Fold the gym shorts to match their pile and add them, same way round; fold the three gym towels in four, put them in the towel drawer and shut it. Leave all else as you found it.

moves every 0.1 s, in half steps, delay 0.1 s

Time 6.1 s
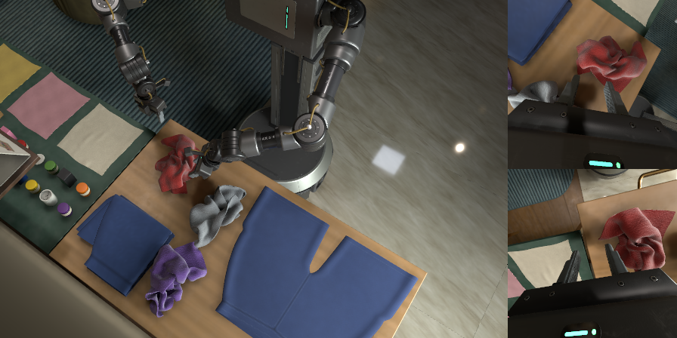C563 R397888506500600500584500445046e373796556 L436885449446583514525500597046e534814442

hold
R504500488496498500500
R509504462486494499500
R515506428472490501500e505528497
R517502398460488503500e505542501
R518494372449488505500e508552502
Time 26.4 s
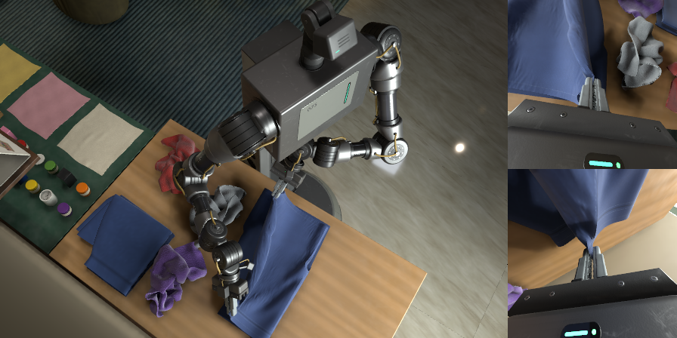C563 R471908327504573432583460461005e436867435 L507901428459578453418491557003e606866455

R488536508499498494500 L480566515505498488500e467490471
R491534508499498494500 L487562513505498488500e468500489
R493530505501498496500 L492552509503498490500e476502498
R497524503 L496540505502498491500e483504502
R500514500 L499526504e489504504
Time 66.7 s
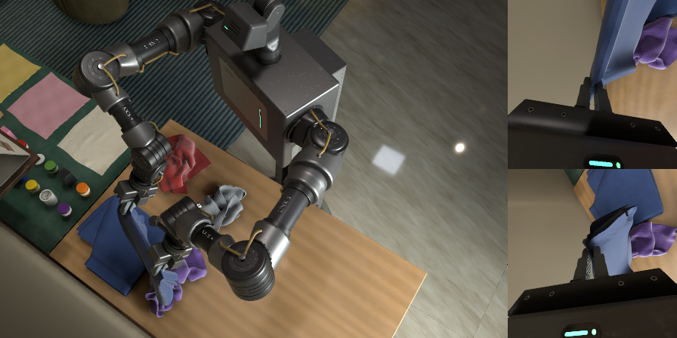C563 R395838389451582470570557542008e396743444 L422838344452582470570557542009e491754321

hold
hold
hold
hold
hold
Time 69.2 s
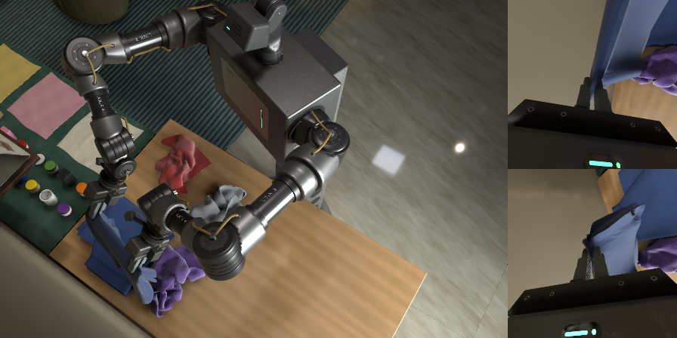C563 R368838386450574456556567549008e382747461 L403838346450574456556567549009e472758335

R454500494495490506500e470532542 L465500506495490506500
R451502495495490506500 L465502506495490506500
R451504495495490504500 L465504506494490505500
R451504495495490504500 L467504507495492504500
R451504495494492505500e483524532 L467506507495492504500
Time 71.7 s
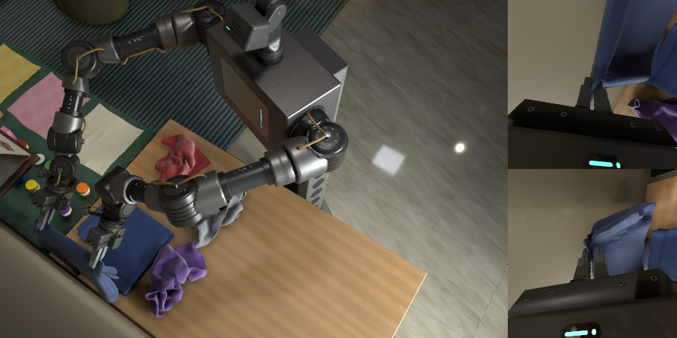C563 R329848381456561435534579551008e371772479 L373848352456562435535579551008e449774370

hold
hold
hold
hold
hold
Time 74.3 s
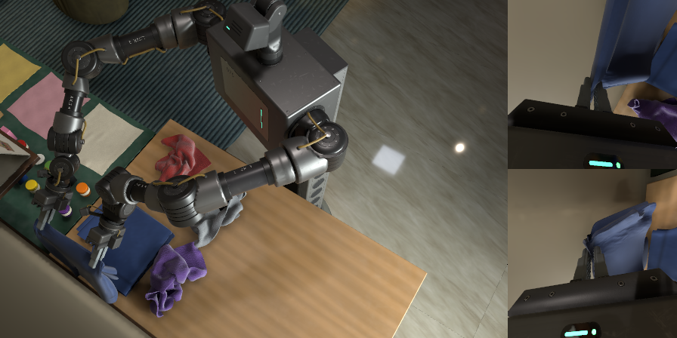C563 R329849381456562435534579551008e372773479 L374850352456562435535579551008e449775370

R502528504 L503528500499500502500
R502534507500502500500 L505534504
R504538508 L506538505
R504538511 L507538508
R506538512 L507538508e507536498
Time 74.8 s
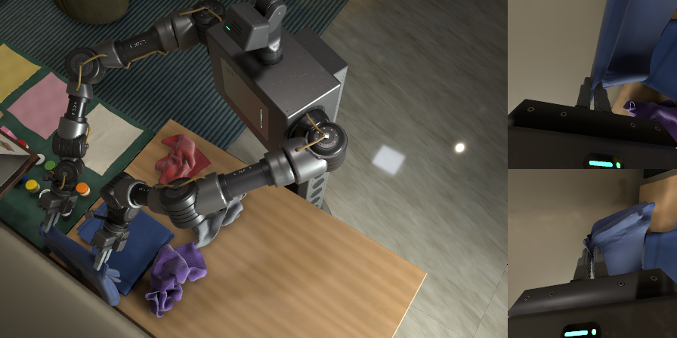C563 R330859383456562435535579551008e372779479 L374859353456561435534579551008e450781372

R506536515 L509536512e507534498
R511536516e501534516 L512536514e505530504
R511534519 L514534518e501524511
R513534523 L514534521
R513532525 L516534522
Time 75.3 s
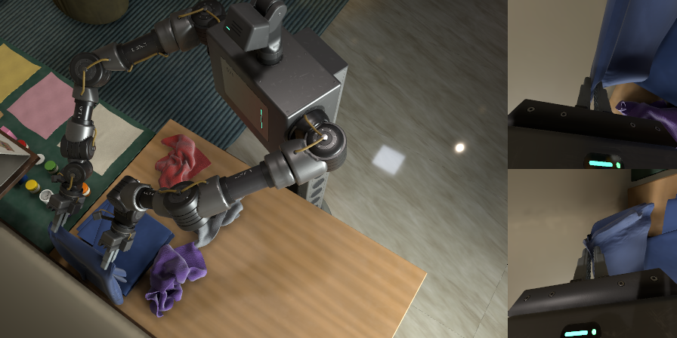C563 R333869387456562435535579551008e373786482 L377869357456561435534579551008e451789373

R516534525 L517534523
R514532524 L517532523e510534500
R514532524 L517532523e510532500
R514530524 L518532522e507528508
R516530525 L517532523
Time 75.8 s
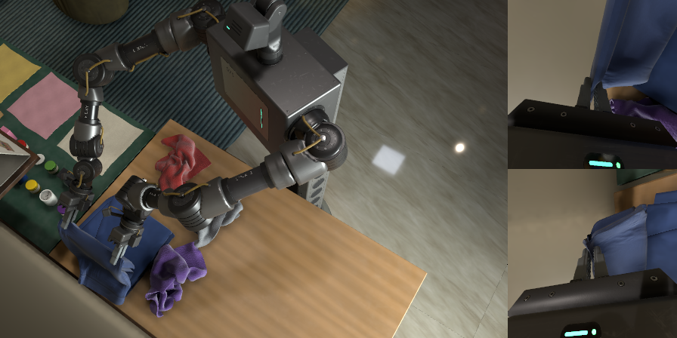C563 R337876393456562435535579551008e373792486 L381877363456561435534579551008e452797376

R515528527 L517528523
R515530527 L518528526
R516530528e504532528 L518528526
R516528528 L518530526e511532506
R516528528 L518528526
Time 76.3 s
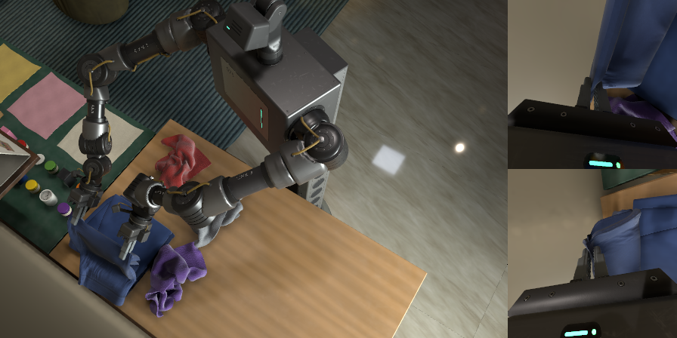C563 R341884399456562435535579551008e373798492 L385884369456561435534579551008e454803379

R518526526 L520528526500500500500
R516526528 L519526528
R518526529 L519526528
R518526529 L519526528e514530508
R518526529 L519528528
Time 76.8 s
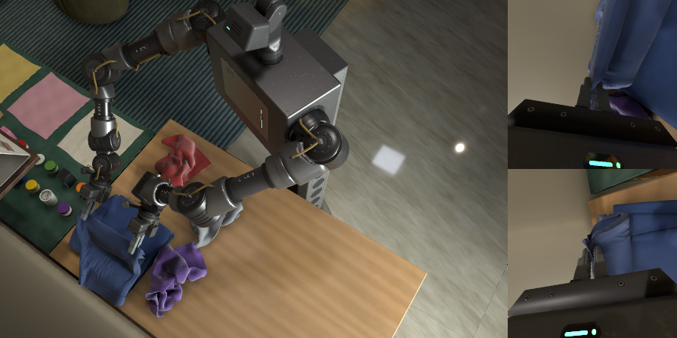C563 R346892407456562435535579551008e374802497 L390892377456561435535579551008e456810382

R519528528 L520528526
R518526526e511530529 L519526525
R516526528 L519526528e513526513
R517526531 L518526529e515530509
R518524529 L521526529
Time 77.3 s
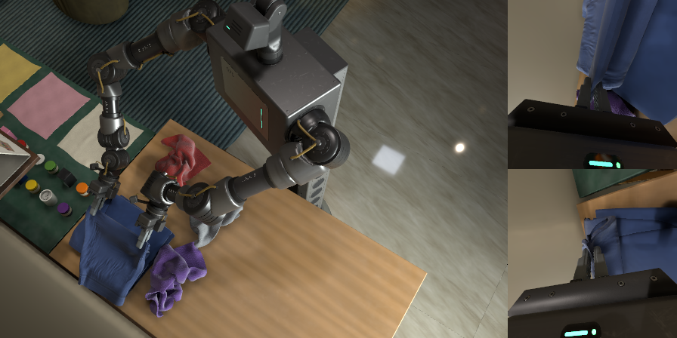C563 R351899414456562435535579551008e376808502 L395899384456561435535579551008e459817386

R519524528 L520526526
R518524529 L521524529e517526511
R519524530 L521524532
R521524532 L519524530
R519522530 L519522530
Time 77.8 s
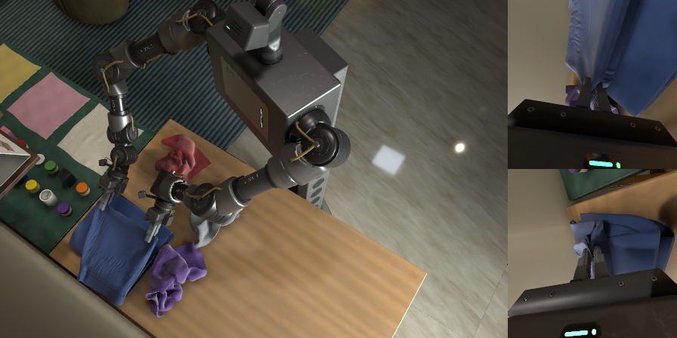C563 R356905421456562435534579551008e379812507 L399905391456561435534579551008e463823390

R519520530e514526531 L521520532e517526511
R519518530 L521520532
R518516529 L521518529
R516514525 L518514526
R514510521 L514510521e512514504
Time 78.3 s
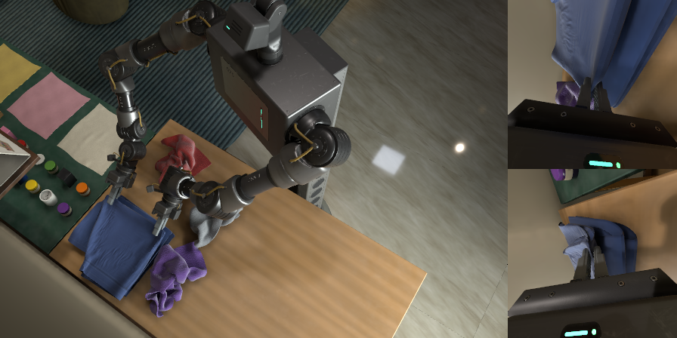C563 R360909428456561435534579551008e381817513 L404909398456561435534579551008e466828394

R511508516 L511506516
R505504509 L507504508
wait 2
R500498500
hold
R502500501 L503500502
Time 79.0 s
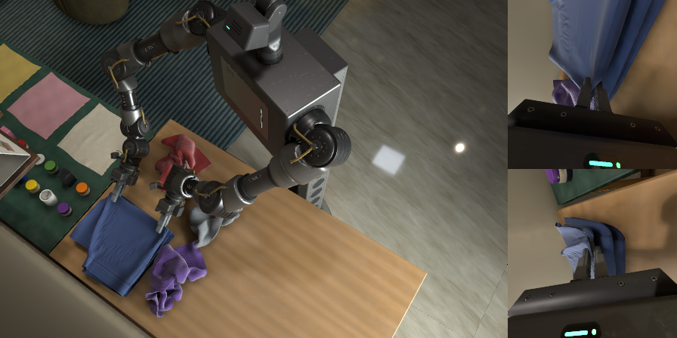C563 R361910430456561435534579551008e382817515 L405910400456561435534579551008e467829394

R504500505 L506500505
R505500509 L507500508
R506500512500502500500 L508500509e508508493
R506500512 L509500512e511512493
R507500511 L510500510500500500500
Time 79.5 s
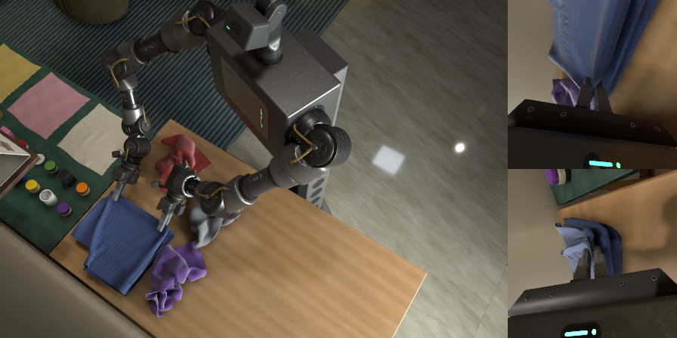C563 R363910432455561435535579551008e382818516 L407910402456561435534579551008e469831393

R505500509 L508500509
R504500508 L507500508
hold
hold
hold
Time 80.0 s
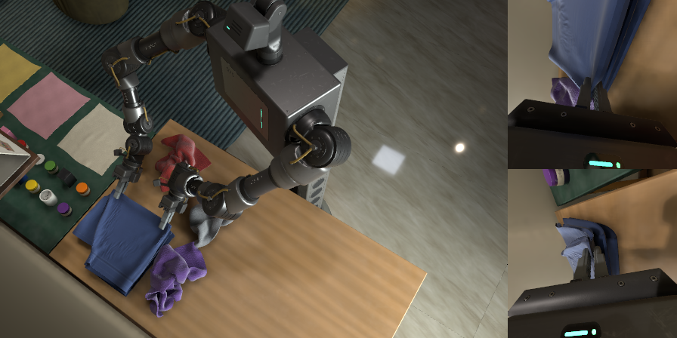C563 R363910433455561435535579550008e382818517 L408910403455561435534579551008e469832394

R499500502500500500524 L502500501500500500524
hold
hold
hold
hold
hold
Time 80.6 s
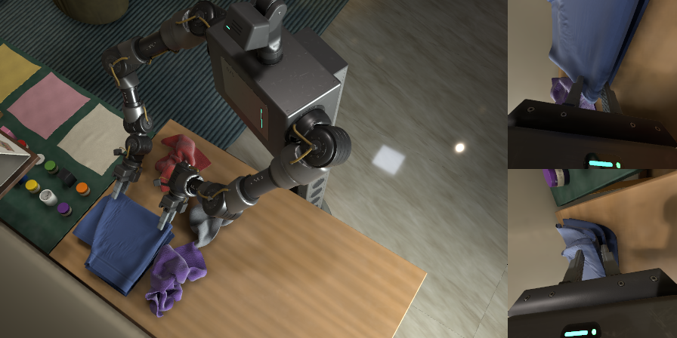C563 R363910433455561435535579550032e382818517 L408910403455561435535579551032e469832394

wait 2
R507496508 L505496509501500498500
R514490518501500498503 L512492520501500498503
R521486532 L521486532503500500500
R525480537503500500500e503492545 L526480538503500500500
R527478541504498498500e504488551 L528478539504500498500
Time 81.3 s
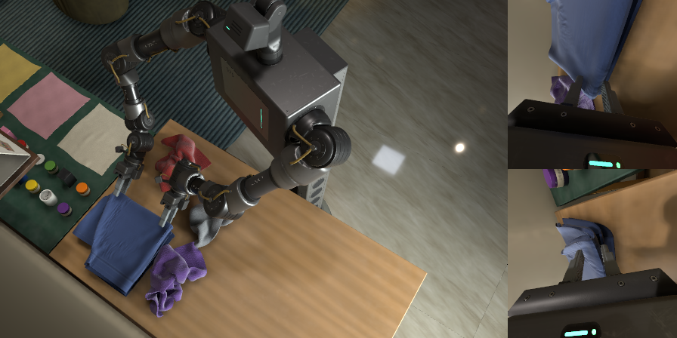C563 R367908439456563436536578552035e382816524 L412908409456563436535578552035e472834394

R525474537504498498500e498482544 L523476536504500498500e524522496
R519474528505500496500e494476531 L516474522507502498500
R514476518509500495503e488472521 L508472509511502499503
R510476510511498493500e485466513 L507472498516502502500
R510476510512498491500 L509474495518502503500
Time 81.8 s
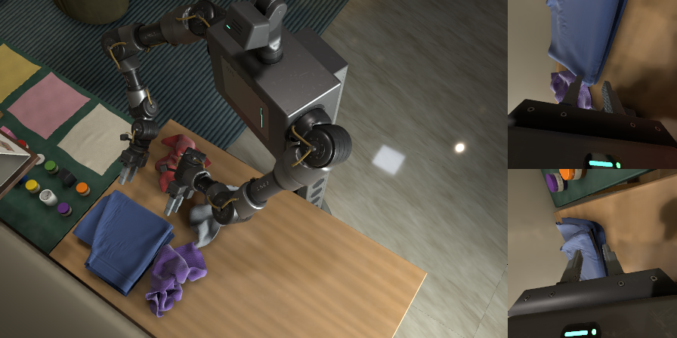C563 R372902446458568439538574556038e380810532 L415901415456568441537573557038e478839389

R510474510512500491500 L516472492520502503500
R510474510512500491500 L520470490520502503500
R511474506513500490500 L525468484520502503500
R511474506515500491503 L528468481519502502503
R509474505513498493500 L531470476519502502500
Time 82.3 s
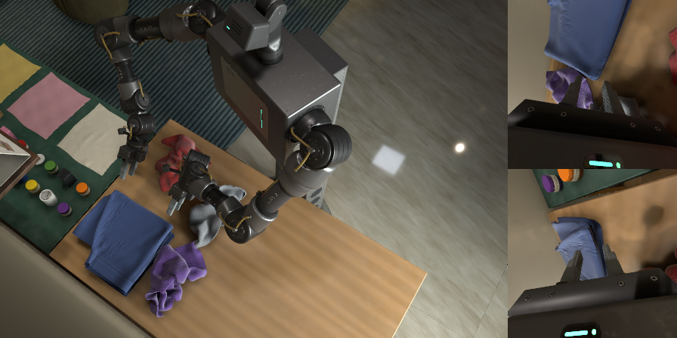C563 R374895448464577447543564564038e377801533 L420893412453576455536563569038e490845378

R509474505512498491503 L535468474520502503504
R509474505513500490500 L538466471519502505500
R509474505515500491500 L540466468519502505500
R509472502513500493500 L544464463520502503500
R510474500513500493500 L545464462519502502500
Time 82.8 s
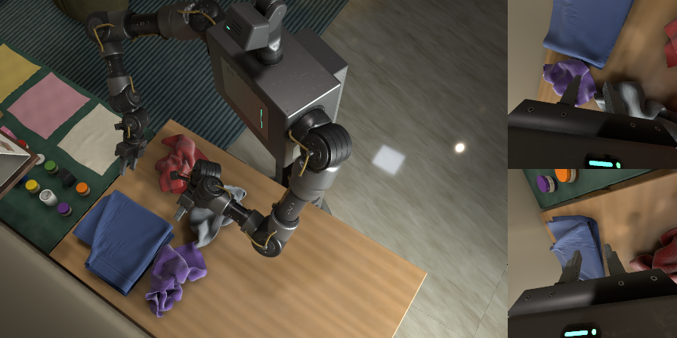C563 R376888449471585456547553571042e373792530 L429885404450582470536551578042e512854374

R510474500512500491503 L543464460516502502500
R509476502511498493500 L538468464516502502500
R504482501509498495500 L532474469513502503500
R503488500506500495500 L524482478509500502500
L513488487
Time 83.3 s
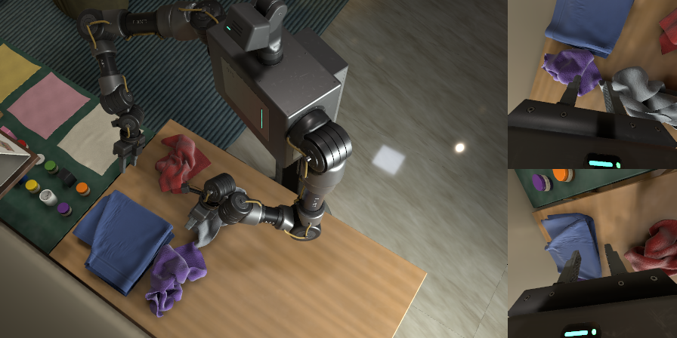C563 R378882449476590464549543576045e370786524 L440877394449584483537539584042e533862395

R500498500
Re499492492
hold
hold
L498504486504498505500
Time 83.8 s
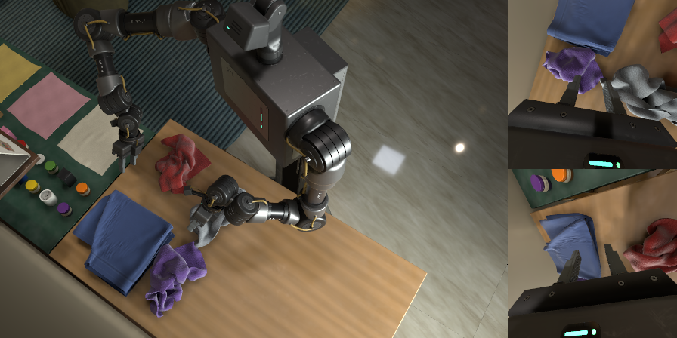C563 R378882449477591464550542576045e370785523 L440876393449584484537539585042e534862396

L496506469504496511497
L494508449508494516500
L490510434511494521500
L490514421515492527494e564460352
L492514413516490528492e572458384
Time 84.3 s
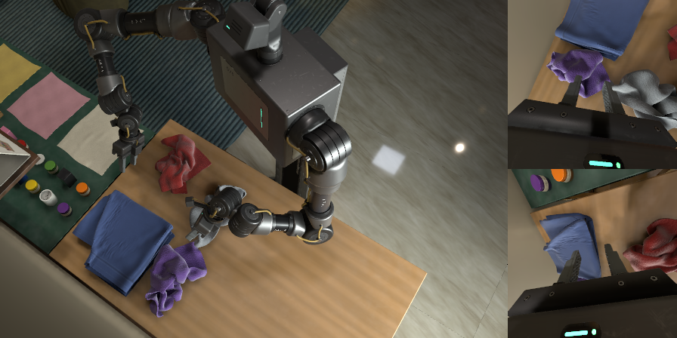C563 R378882450477591464550542576045e370785523 L438877382439578487528537588035e543857372

L491512420515488529500e566472445
L488510430514488531497
L488512447516488528500
L488512457521488522500
L489514469527488511500
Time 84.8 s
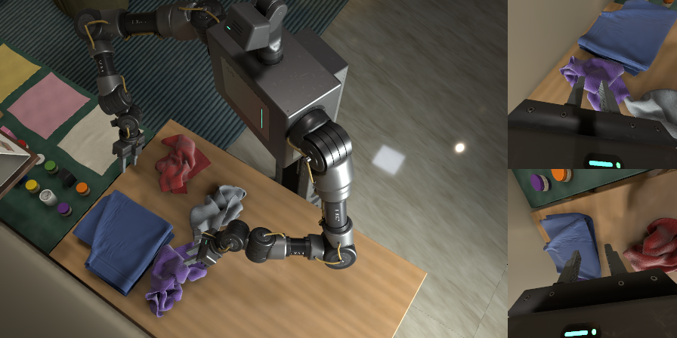C563 R379882450477591464550542576045e370785523 L435881364423563490510528596028e555853364

L491516473530488503500
L491516475532486502500
R500500500 L490518480533488500500
L489516481533488500500
L490514480533488500500
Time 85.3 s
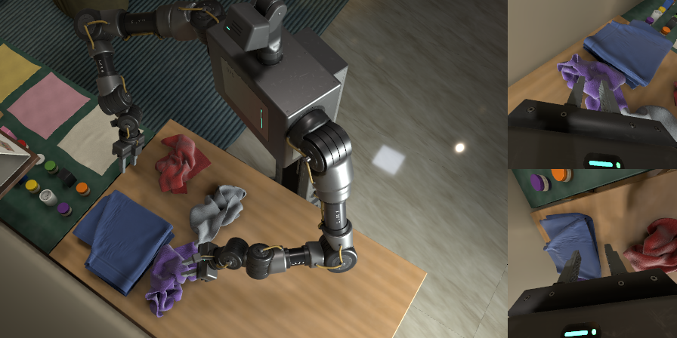C563 R379882449477591464550542576045e370785523 L433885357421562498498500600028e551851360

L492516481534488501500
L492516481533488500500
L492516484534488499500
L491514485533488500500
L491512485533488500500
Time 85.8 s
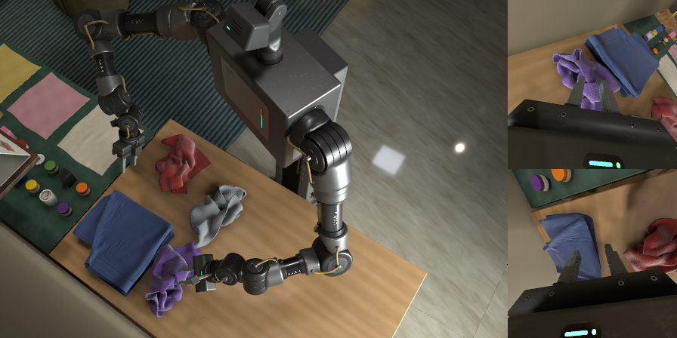C563 R379882449477591464550542576045e370785523 L430889352421561508487470595028e547851358

L493514487533488500500
L494514485533488500500
L493514487533488500500
L494512488533488500500
L493512489533488500497
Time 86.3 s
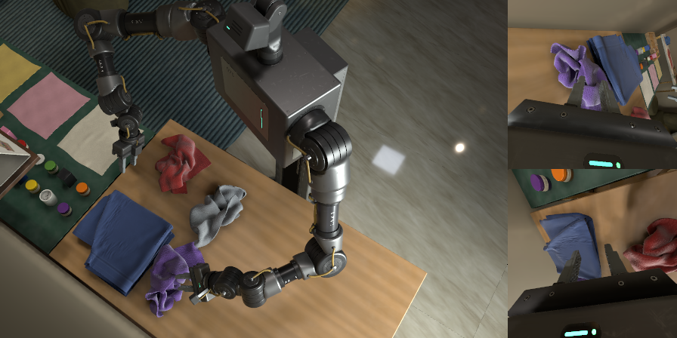C563 R379882449477591464550542576045e370785523 L428893349419556518477442578028e542851358

L495512491534488501500
L495512491533488500500
L496512492533488500500
L495512494533488500500
L496512495533488500500
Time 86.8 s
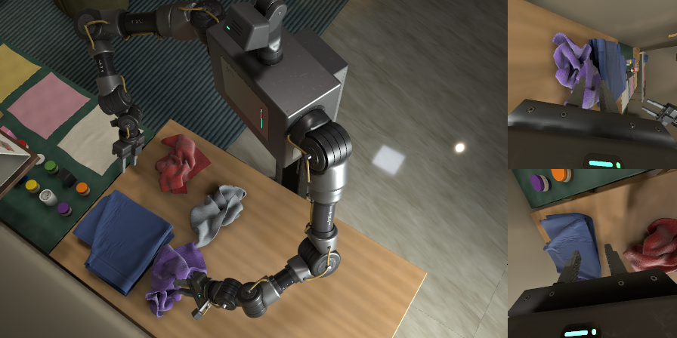C563 R379882449477591464550542576045e370785523 L427896347417550525471423557025e537851358

L496510495533488500500
L496510495533488500500
L497510498533488500500
L498510499530490501500
L498508499527490501500
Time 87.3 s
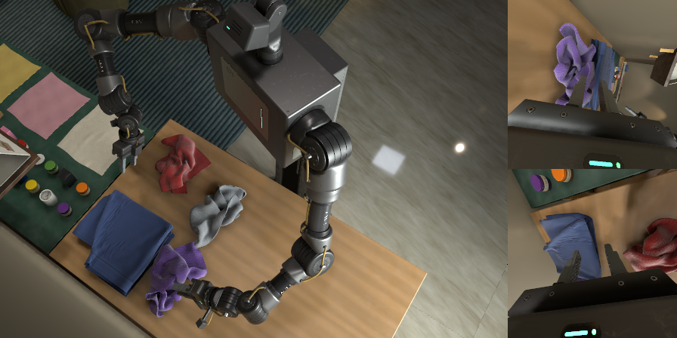C563 R379882449477591464550542576045e370785523 L426899346414542529466410528025e533851359

L498506499523492500500
L500504500516494499500
L500502500508498499500
hold
L500500500500500500500
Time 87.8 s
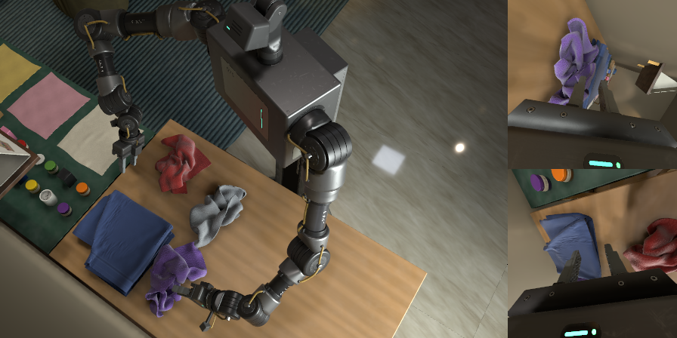C563 R379882449477591464550542576045e370785523 L425900345413537531465407512025e531851359

hold
L499500502
L494504501
L487508500
L479514501
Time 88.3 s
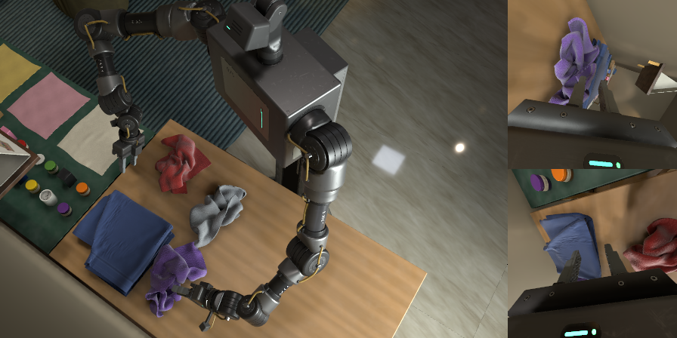C563 R379882449477591464550542576045e370785523 L424901345413537531465407512025e529851359

L470518502
L464520505
L461518508
L461518511
L466516511
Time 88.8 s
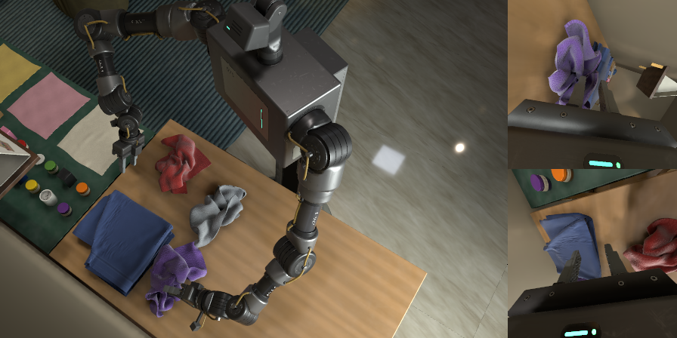C563 R378882449477591464550542576045e370785523 L414906347413537531465407512025e518849358

L473510509
L481506508500500500497
L489504504
hold
hold
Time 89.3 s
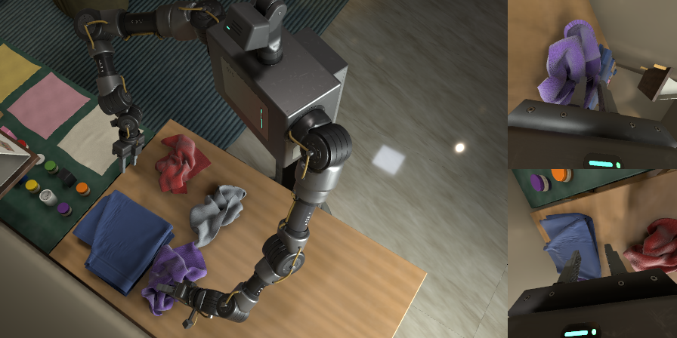C563 R379882449477591464550542576045e370785523 L411908349412537531465407512022e512847358

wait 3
L500500500500500500490
L500500500500500500490
L500500500500500500490
L500500500500500500491
L500500500500500500494
hold
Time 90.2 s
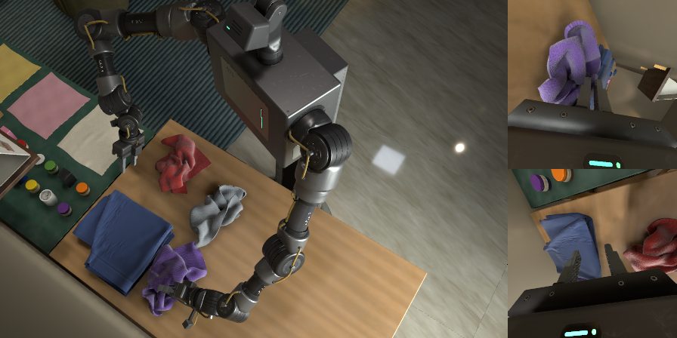C563 R379882449477591464550542576045e370785523 L411908349413537531465407512004e512847358

hold
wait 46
Le513498490
Le520494480
Le523492477
Le517490478
